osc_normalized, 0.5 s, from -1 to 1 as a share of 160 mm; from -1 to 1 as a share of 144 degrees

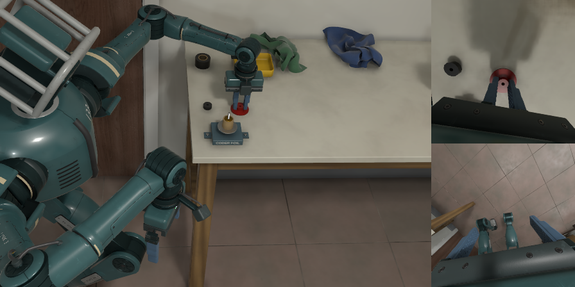R 391 -143 208, 0 0 -100, 0 -100 0, 110. L 386 528 19, -1 0 -100, 92 39 -1, 21. Base. Camera 639 -820 1205, -16 69 -71, 95 30 8

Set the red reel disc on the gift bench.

[0.000, 0.000, 0.000, 0.000, 0.000, 0.000, -1.00, 0.001, 0.001, 0.006, 0.000, 0.000, 0.000, 0.15, 0.000, 0.000, 0.000]
